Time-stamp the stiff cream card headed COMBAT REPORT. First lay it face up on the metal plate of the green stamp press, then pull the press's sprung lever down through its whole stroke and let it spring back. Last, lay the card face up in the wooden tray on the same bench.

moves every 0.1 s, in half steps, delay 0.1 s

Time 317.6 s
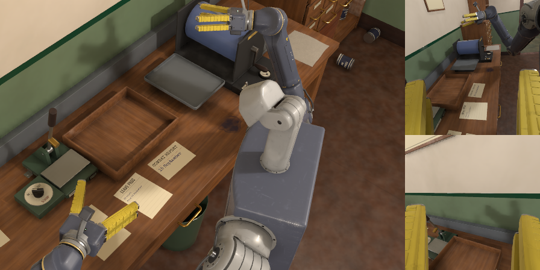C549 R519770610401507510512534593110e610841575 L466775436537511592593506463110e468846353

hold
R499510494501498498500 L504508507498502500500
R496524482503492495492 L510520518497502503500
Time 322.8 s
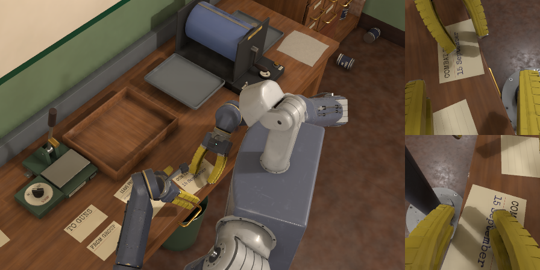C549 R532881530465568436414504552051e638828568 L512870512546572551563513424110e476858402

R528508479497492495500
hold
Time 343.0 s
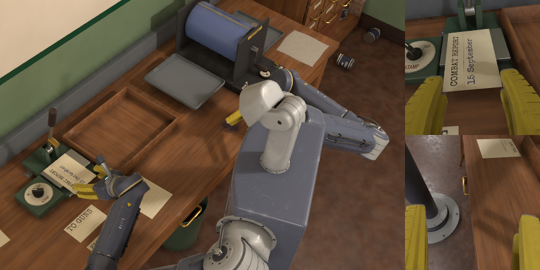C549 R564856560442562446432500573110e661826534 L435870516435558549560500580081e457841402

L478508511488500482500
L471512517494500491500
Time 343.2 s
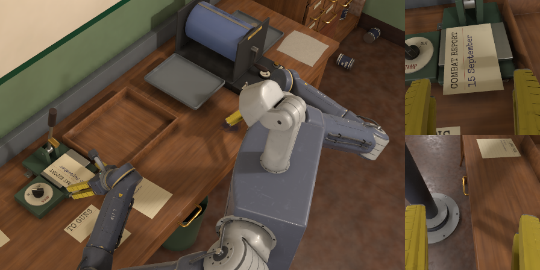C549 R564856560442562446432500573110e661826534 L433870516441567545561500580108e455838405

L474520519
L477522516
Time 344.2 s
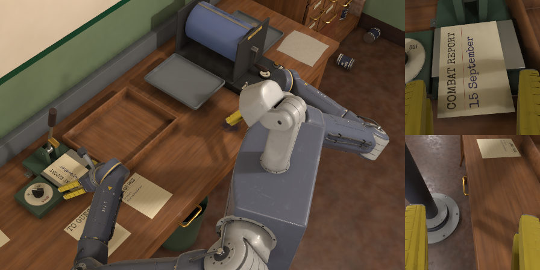C549 R564856560442562446432500573110e661826534 L426877521444571543561500580110e454835410

L498502500500500500486
L498502500
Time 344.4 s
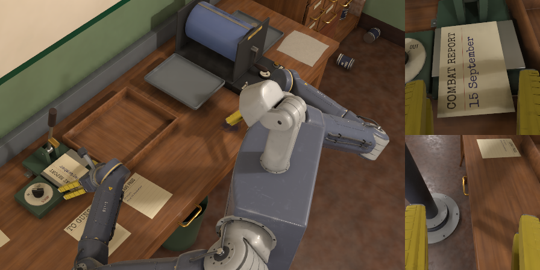C549 R564856560442561446432500573110e661826534 L426877521443570543560500580110e454835410

hold
hold
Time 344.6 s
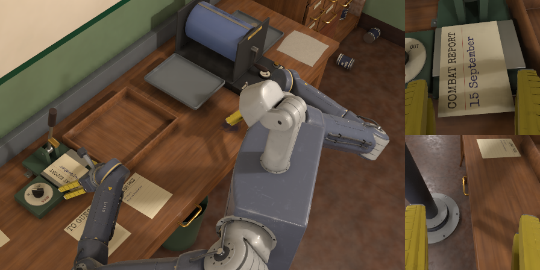C549 R564856560442561446432500573110e661826534 L426876521444571543560500580105e454835409

hold
hold
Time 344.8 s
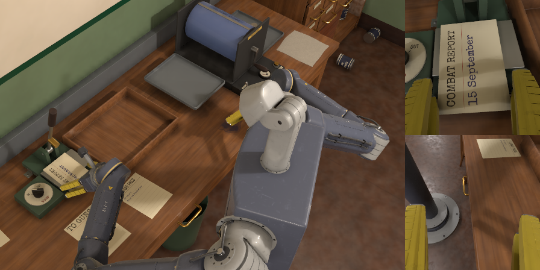C549 R564856560442561446432500573110e661826534 L426876521444571543560500580098e454835410

hold
hold
L501486498
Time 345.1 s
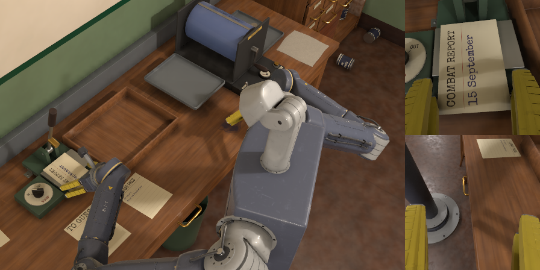C549 R564856560442561446432500573110e661826534 L426876521444571543560500580098e454835410

L510466491
L528450481
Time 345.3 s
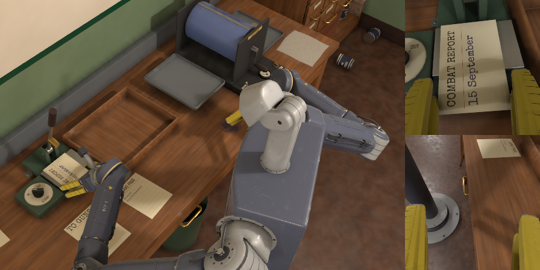C549 R564856560442561446432500573110e661826534 L427875521444571543560500580097e454835409

L548446478
L557456507
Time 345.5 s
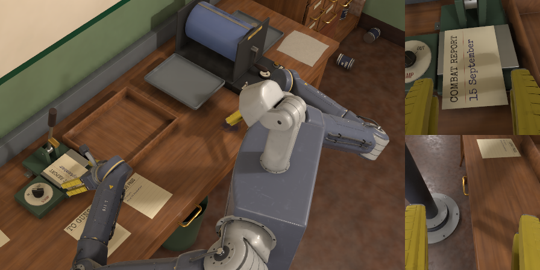C549 R564856560442561446432500573110e661826534 L429870519444571543560500580096e453835408

L540478521
hold
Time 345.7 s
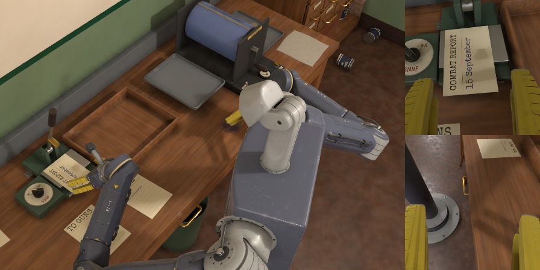C549 R564856560442561446432500573110e661826534 L435865518444571543561499580096e454835409

hold
hold
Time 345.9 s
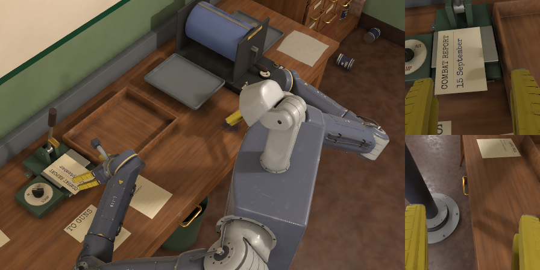C549 R564856560442561446432500573110e661826534 L437864520444571543560500580096e455836411

hold
L485508495502500501514
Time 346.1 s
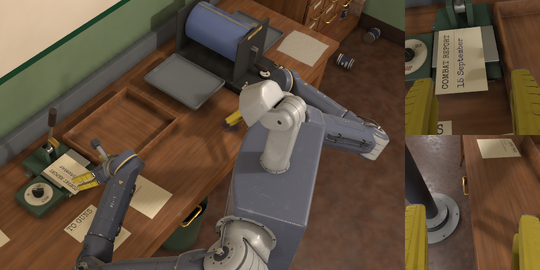C549 R564856560442561446432500573110e661826534 L437864520444571543560500580096e455836411

L470520493503500505500
L461530491503502505500
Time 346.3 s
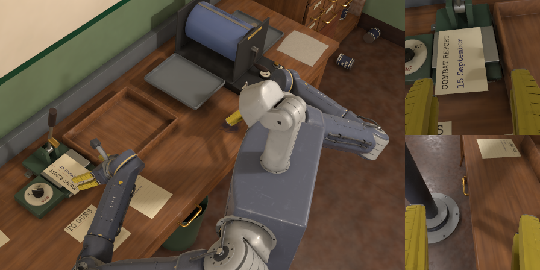C549 R564856560442562446432500573110e661826534 L437864520444571543560500580096e455836410

L464534494503502505500
L471536499503500503500
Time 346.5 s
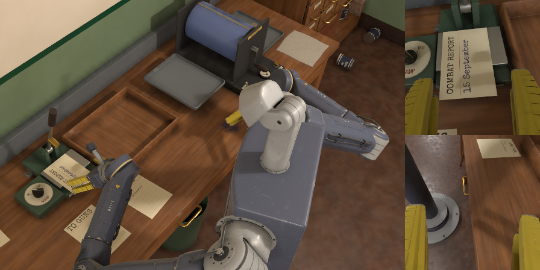C549 R564856560442561446432500573110e661826534 L432868519442569544561500579099e454835408

L482536504
L491530506
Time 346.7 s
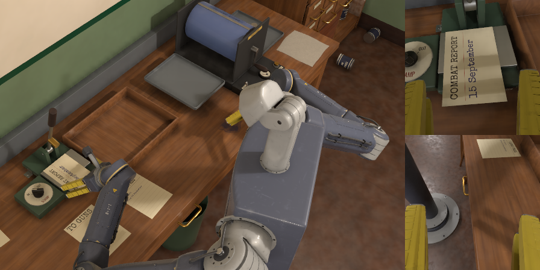C549 R564856560442562446432500573110e661826534 L429872519441567545561500579110e454836407

L495524505
L497514503
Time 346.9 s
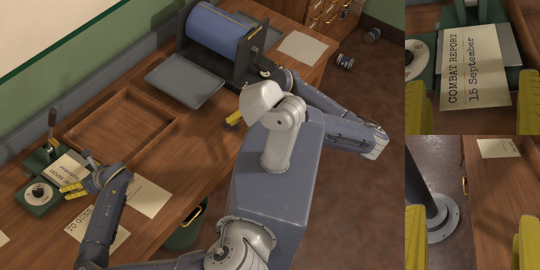C549 R564856560442562446432500573110e661826534 L427875520441567545561500580110e454836407

hold
hold
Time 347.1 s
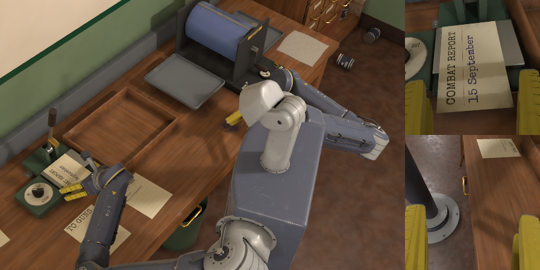C549 R564856560442562446432500573110e661826534 L427877520441567545561500580110e454836408

L502498500500500500485
hold
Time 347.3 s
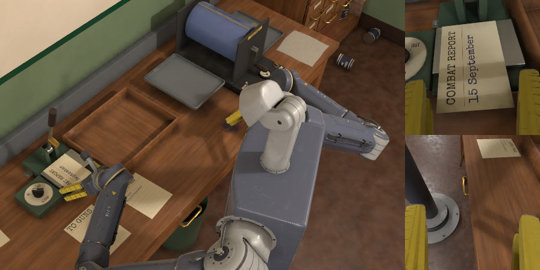C549 R564856560442562446432500573110e661826534 L427877520441567545561500579110e454836407

L500500500
hold
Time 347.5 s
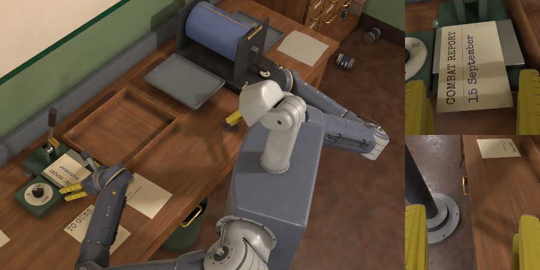C549 R564856560442562446432500573110e661826534 L427877520441567545561500579110e454836407

hold
hold
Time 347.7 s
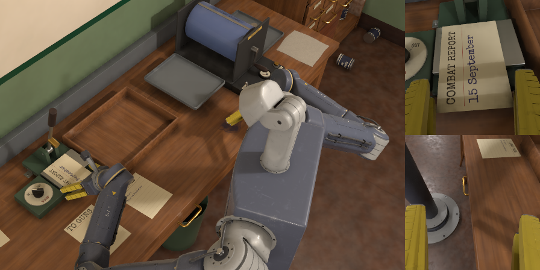C549 R564856560442562446432500573110e661826534 L427877520441567545561500580099e454836407

hold
hold
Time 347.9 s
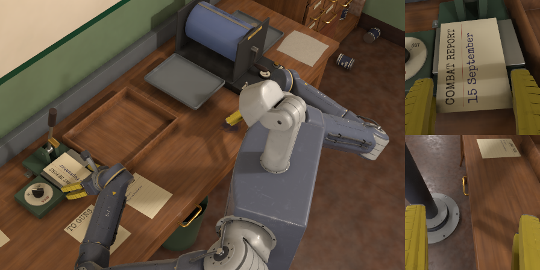C549 R564856560442562446432500573110e661826534 L427877520441567545561500580095e454836407

L500500500500500500494
hold
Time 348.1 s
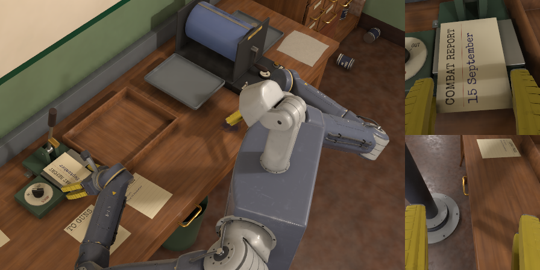C549 R564856560442562446432500573110e661826534 L427877520441567545561500580095e454836407

hold
hold
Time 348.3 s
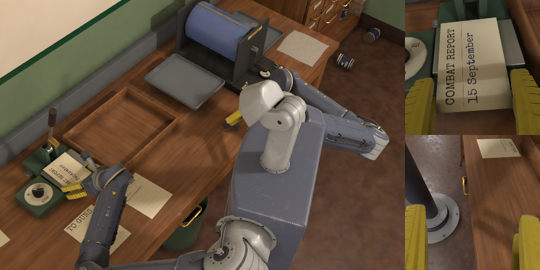C549 R564856560442562446432500573110e661826534 L427877520441567545561500580095e454836407

hold
hold
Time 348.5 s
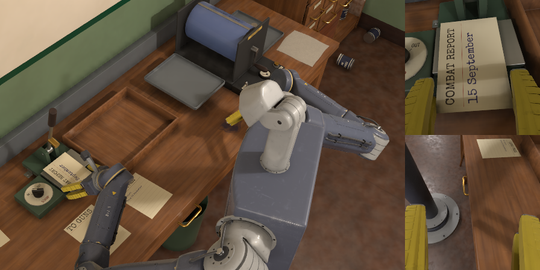C549 R564856560442562446432500573110e661826534 L427877520441567545561500580095e454836407

L507480494
L516460488
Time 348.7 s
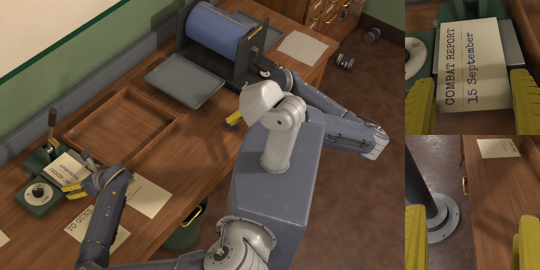C549 R564856560442562446432500573110e661826534 L427877520441567545561500580095e454836407

L532446478
L547442481
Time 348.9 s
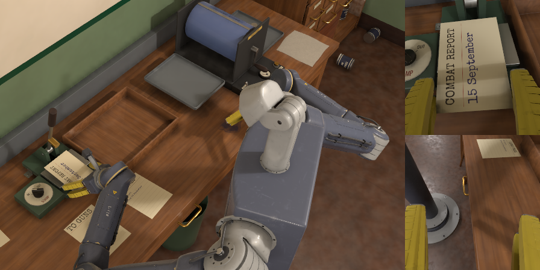C549 R564856560442561446432500573110e661826534 L429872518441567545561500579094e454836406

L559454513
L566472552
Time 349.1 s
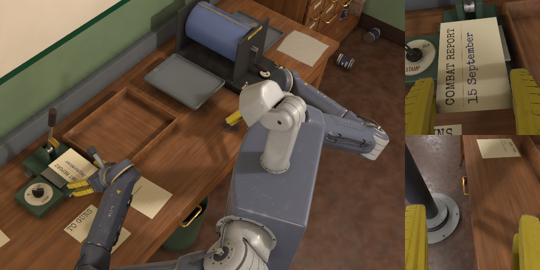C549 R564856560442561446432500573110e661826534 L435865516441567545561500579094e454836405

L565488581
L557496591500502500500
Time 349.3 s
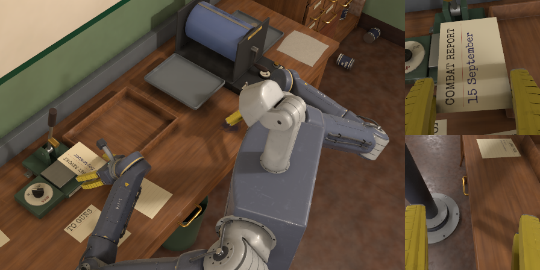C549 R564856560442562446432500573110e661826534 L442863523441567545561500579094e456838411

L548500598498508499500
L540500599493516496500
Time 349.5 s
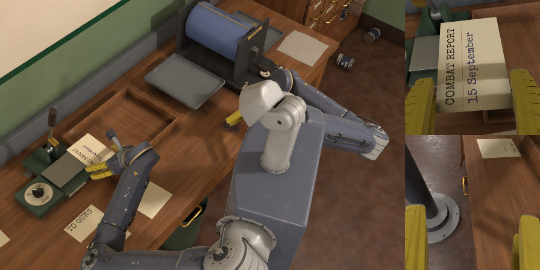C549 R564856560442562446432500573110e661826534 L448863533442567545561500579094e460838422

L531498604490524492500
L523500604487530489500
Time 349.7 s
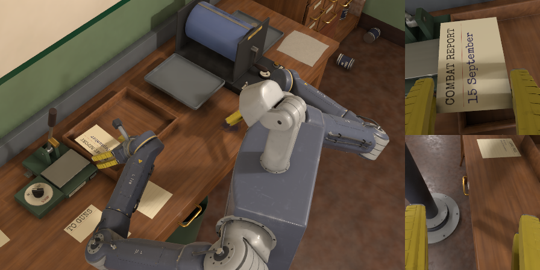C549 R564856560442562446432500573110e661826534 L452863544446570546566502575094e463835431

L518504601487532487500
L514510593487532487500
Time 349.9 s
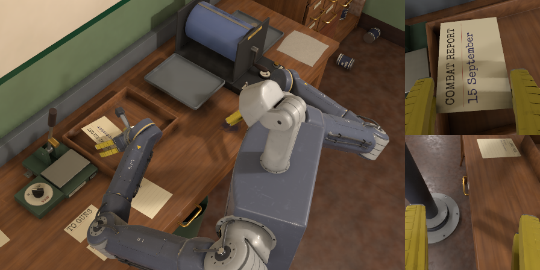C549 R564856560442562446432500573110e661826534 L454864555454575548574503567094e463828441

L510530569492524492500
L506552544497514495500
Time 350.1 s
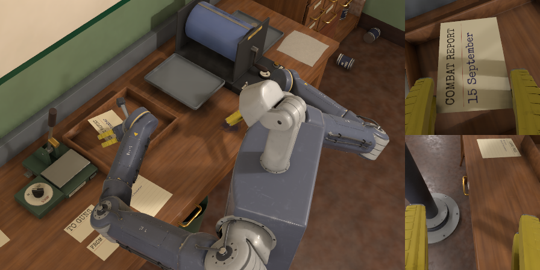C549 R564856560442562446432500573110e661826534 L455865565462579548581503559094e465822449

L503562520
L499558506
